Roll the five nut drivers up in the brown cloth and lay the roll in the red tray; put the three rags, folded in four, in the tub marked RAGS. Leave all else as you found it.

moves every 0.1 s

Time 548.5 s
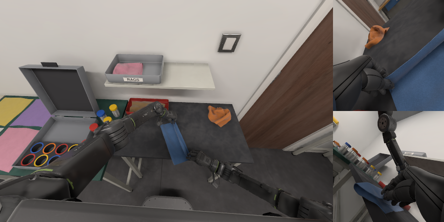C551 R533670312433564537445423531000t512540604i518544606m502542607r489538602l477540592e605607249 L512671369505600501404506473000t511461605i517454607m503457607r490462603l477460591e456595306

hold
hold
hold
hold
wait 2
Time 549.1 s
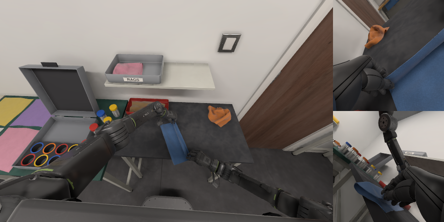C551 R533670312433564537444423531000t512540604i518544606m502542607r489538602l477540592e605607249 L512671369505600502404505473000t511461605i517454607m503457607r490462603l477460591e456595306

L498499498
hold
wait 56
Rt502513495
Rt502512496
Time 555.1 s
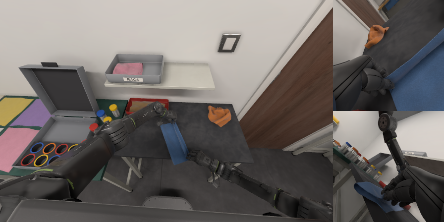C551 R533670312433564537444423531000t512540604i518544606m502542607r489538602l477540592e605607249 L512671369505600502404505473000t511461605i517454607m503457607r490462603l477460591e455595306

hold
hold
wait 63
L501498499
L503498500t503482492i499515494m501507496r500499500l500499500
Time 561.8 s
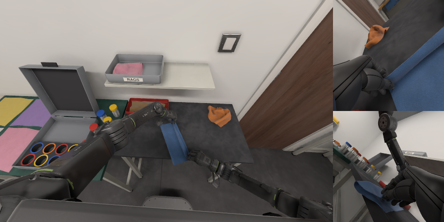C551 R533670312433564537444423531000t513539605i518545606m503541607r489538602l477540592e605607249 L512671369505600502404505473000t511461605i517454607m503457607r490462603l477460591e456595306

L504498500t502497498i500505498m501500498r499494500l499494501
Rt501512496i499489496 L504498500t501502500i500504499r500496500l499496500
R498498500t501507497i499493497m501497497r500503500l499503500 L505497500t501509500i500498499m501495499r500494499l500491501
R497496500t500503499i499494498m501498498l500503500 L505497500t501505500i500501499m500499499r500497500l500497500
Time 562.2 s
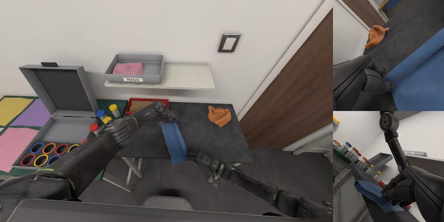C551 R533670312433564537444423531000t513539605i519545606m503541607r489538602l477540592e605607249 L514670370505600502404505473000t512464605i518454607m503455606r490457602l476455592e459594306

R498495500t500493500i498503500m501506499r500508500l499508500 L504498500t501510499i500494499m500494499r500492500l500494500
R499495499t500496500i499498499m501500499r500503500l500504500 L505498499t501502499i500497498m500500499r500498500l501499500
R502495498t500491500i498501499m500506499r500506500l500505500 L505498499t500506500i500492498m500495500r500493500l501494500
R504495496t499494499i499498498m500503499r500502500l500502500 L504497500t500501500i500496499m500498500r500497500l500497500
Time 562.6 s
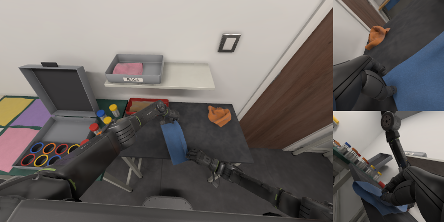C551 R533669312433564537444423531000t513536604i518547606m504543605r489544602l477546592e606607248 L516670370505600501404505473006t513471604i517452604m503452605r490452602l477450592e463593306

R507495495t499488499i499504498m500510499r500507500l500506500 L505497500t500507501i500492501m500492501r500492500l500494500
R509496493t500493499i500501498m500506500r500503500l500503500 L504496501t500503500i500497501m500496500r500496500
R510496493t500490500i499508499m500511501r500507500l500507500 L503490500t500508500i500493501m500492500r500492500l500492500
R511497492t500496501i500506501m500506501r500506500l500506500 L500484499t500511500i500489500m500489500r500490500l500488500e472500506
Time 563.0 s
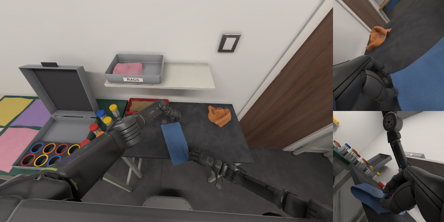C551 R536667310433564538444423531013t512525604i517550604m503552604r489550602l477551592e608605247 L518669371505600501404505473019t513476604i518445605m503445605r490444602l477443592e466591307

R510497493t500493501i500511501m500508501r501509500l500510500 L498477498t500516500i500484500m500484500r500489500l499484500
R508499493500501500500t500497501i501505501m500503501r500506500l500507500 L495474495500499500500t500501500i500500499m500499500r500499500l500499500
R505503494501507501500t500493500i500509500m500507500r500509500l500510500 L485472490500496498500t500501500i500499500m500499500r500498500l500500499
R501508495501514502500t500499500i500501500m500501500r500503500l500502500 L473473485501493497500t500501500i500499500m500499500r500497500l500500499
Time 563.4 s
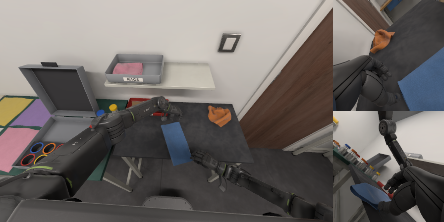C551 R539667308434564539445423533028t512519605i518559605m503560606r489559602l477562592e610603244 L516660370505600502404505471035t513485605i518437605m503436605r490437602l477435592e450590310

R497511495502518502500t501494500i500506500m500506500r500506500l500506500 L463475480501490496500t500509500i500490500m500491500r500490500l500490499
R494511495501520501500t501498500i500501500m500501500r500502500l500501500 L459477477501489495500t500502500i500499500m500499500r500498500l500498500
R493511495501521501500t500493500i500507500m500507500r500507500l500505500 L459479477501489495500t500505500i500496500m500496500r500495500l500496500
R492510495502521501500t500489500i500511500m500511500r500511500l501508500 L460481477501490495500t500502500r500498500
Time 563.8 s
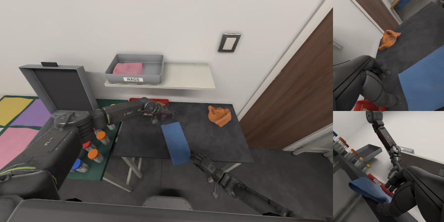C551 R539671308443562554456421543037t513515605i517564605m503564605r489565602l477566592e604609234 L503652364509599506409511459045t513490605i518432605m503432606r490431602l477430592e425586307

R490510495502521501500l501508500 L461484476500489496500t500505500i500495500m500495500r500495500l500495500e450501473
R487510496502521501500t500493500 L462486475500488496500t500502500i500498500m500498500r500498500l500499500e458526456
R482510496502521501500 L461487475500487497500t500503500i500497500m500497500r500497500l501500500e469547440
R479509496502521501500l499502500 L457489477501486499500t500503500i500497500m500497500r500497500l500498499e479553432
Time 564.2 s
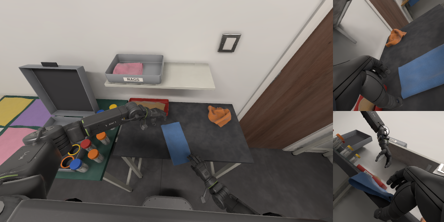C551 R535675307458559569469419551057t512505605i517574605m503574605r489574602l478574592e592616223 L491646355513599508416515447054t513494605i518427605m503427605r489427602l477426592e409592293

R476508496502521501500 L454490478501485500500e488547432
R476507497502520500500 L454492477501484500500t500502500l500497499e492538434
R482505498501514500500l500501500 L455494476501484500500r500499500e495530437
L458496476501485500500l500499500e497522442
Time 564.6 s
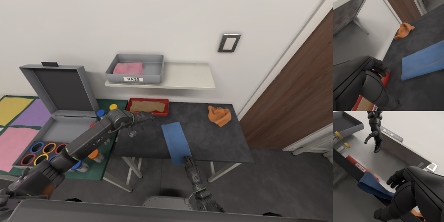C551 R528677307474557578482418554057t512504605i517574605m503574605r489575602l477576591e575621216 L475643347513598512428517433059t513496605i518425605m503425605r489424602l477423591e406607270

L471498483e499513460
L485500491500495501500
L495501498500498501500
L499500500
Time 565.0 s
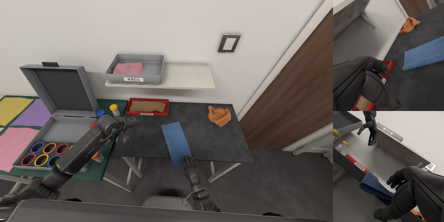C551 R527678307476557578483418555058t512504605i517574605m503574605r489575602l477577591e574621216 L468642343512598513434518427059t513497605i518425605m503425605r489424602l477422591e405610260

hold
R500499500
R499500506
R497501514
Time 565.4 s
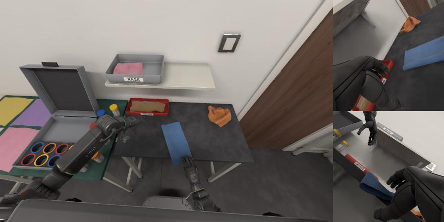C551 R527678307476557578483418555058t512504605i517574605m503574605r489575602l477577591e573621217 L468642343512598513434518427059t513497605i518425605m503425605r489424602l477422591e405610260

R496501518
R495500518i500499500l500499500
R496498514t500501500m500499500
R497496510t500502500i500498500m500497500r500497500l500497500
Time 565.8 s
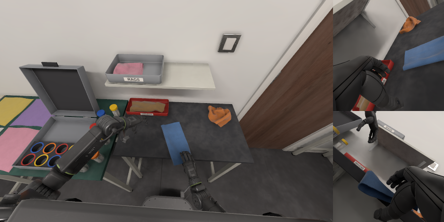C551 R525678313476557578483418555057t512504605i517574605m503574605r489575602l477576591e571623221 L468643343512598513434518427059t513497605i518425605m503425605r489424602l477422591e405610260

R499494504t500504500i500498500m500499500e502500502
R500494500t501510500i500494500m500497500r500494500l500495500e503499499
R501494496t500504500i500496500m500496500r500496500e504498496
R502494494t500503500m500498500r500494500l500495500e504498493
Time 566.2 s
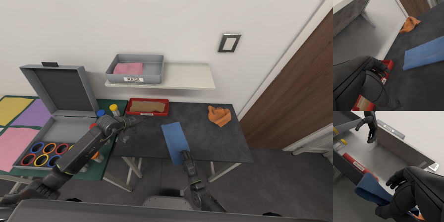C551 R525676315476557578483418555048t513510605i517569605m503571606r489569602l477571591e572623221 L468643343512598513434518427059t513497605i518425605m503425605r489424602l477422591e405610260

R502493493t500509499i500496500m500497499l500496500e504497492
R503492492i500495500m500497499r500495500l500496500e504497491
R502492493t500509499i500494500m500496500r500496500l500496500e504497492
R502492494t500499500i500499500m500499500r500498500
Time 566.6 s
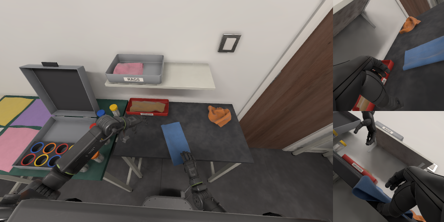C551 R526673312476557578483418555035t513518604i517564605m503567605r489564602l477566591e574622218 L468643343512598513434518427059t513497605i518425605m503425605r489424602l477422591e405610260

R501494497t500502500i500495500m500496500r500495500l500495500
R501496499t500502501m500495500
Ri500495500r500496500
Rm500496500
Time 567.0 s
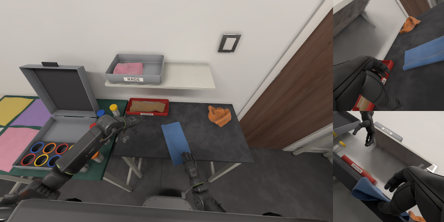C551 R526672312476557578483418555028t513520605i517559605m503562605r489559602l477561591e574621217 L468642343512598513434518427059t513497605i518425605m503425605r489424602l477422591e405610260

R500499499t500501500i500499500m500500501r500498500l500497500
Rt500508498i500496499m500498500r500496500l500495500
Rt499500500i501500500m500497500r500501500l500500501
Rr500501500l500502500
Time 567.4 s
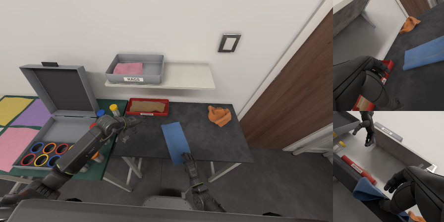C551 R526672312476557578483418555022t513523604i518557605m503559605r489557602l477559592e574621216 L468642343512598513434518427059t513497605i518425605m503425605r489424602l477422591e405610260

Rt500496501i500502501r500502500
Rt500498500
Rt500501500i500499500m500499500r500498500l500498500
R501500499t500505499i500498499r500494500l500494500
R501501499t500502500i500498500r500499500l500499500
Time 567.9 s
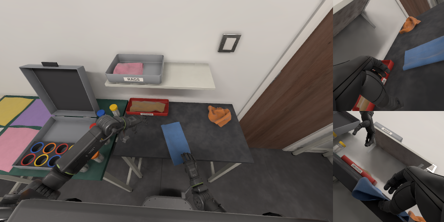C551 R526672312476557578483418555021t513523604i518557605m503557605r489555602l477557591e574621216 L468642343512598513434518427059t513497605i518425605m503425605r489424602l477422591e405610260

R501502499t500502500i500499500r500496500l500496500
R500502498t501507498i500496499m500498499l500497500
R500502498t500503500i500497500m500496500
R500502498t500503500i500496500m500496500r500497500l500497500
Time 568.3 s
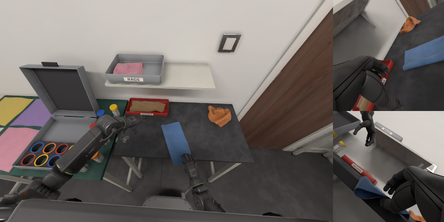C551 R526673311476557578483418555014t513527604i518554605m504555605r489552602l477554591e574621217 L468642343512598513434518427059t513497605i518425605m503425605r489424602l477422591e405610260

R501502498i500497501m500496501r500497500l500497500
Rt500503500i500496500m500496500r500496500l500496500
R501501498t500503500i500495500m500495500
R501501498t500503500i500494500m500495500r500496500l500497500
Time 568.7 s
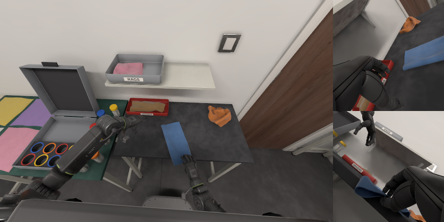C551 R526673311476557578483418555008t513529604i518550605m504550605r489549602l477550591e574621217 L468642343512598513434518427059t513497605i518425605m503425605r489424602l477422591e405610260

R501501497t500503500i500495500m500495500r500495500l500496500
R500501498t500503500i500494500m500495500r500495500l500496500
R500501498t500503500i500494499m500495500r500494500l500496500
Rt500504501i500494499m500495500r500494500l500495500
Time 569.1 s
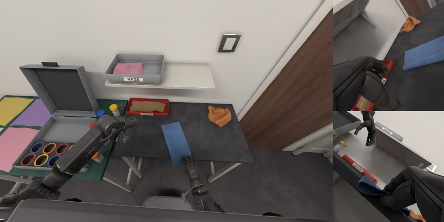C551 R526674311476557578483418555001t513531605i518544606m503545606r489542603l477545592e574621217 L468642343512598513434518427059t513497605i518425605m503425605r489424602l477422591e405610260

Rt500505500i500494498m500494499
Rt500507499m500493499l500495500
Rt500508498i499496499m500496498
Rt501517494i498492497m501494496
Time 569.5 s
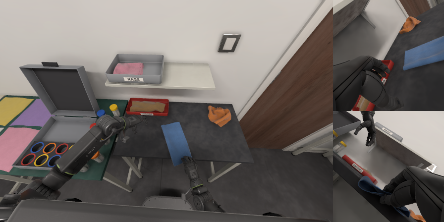C551 R526674311476557578483418555000t513531606i518543606m503544607r489540603l477540592e574621217 L468642343512598513434518427059t513497605i518425605m503425605r489424602l477422591e405610260

Rt502525490i498487495m501492495
Rt503528488i498486494m501490495
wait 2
Rt504527488
Ri497487494
hold
